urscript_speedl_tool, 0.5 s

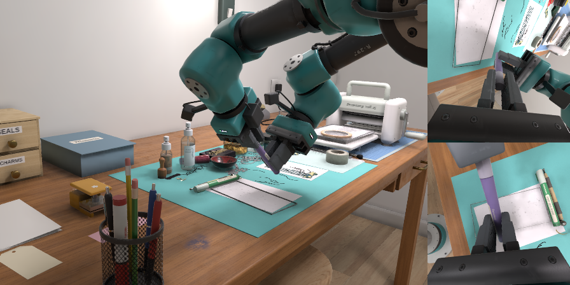R 135 237 798, -58 71 -40, -61 -6 79, 13. L 81 175 749, 46 71 53, 40 -70 60, 14. Camera 322, 1 24 97, 100 -3 0

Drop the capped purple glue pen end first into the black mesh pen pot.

speedl(in_tool([0.000, 0.000, 0.000, 0.00, 0.00, 0.00]), a=5) # right
rq_move(234) # right
speedl(in_tool([0.003, 0.000, -0.027, 0.00, 0.00, 0.00]), a=5) # left
rq_move(232) # left
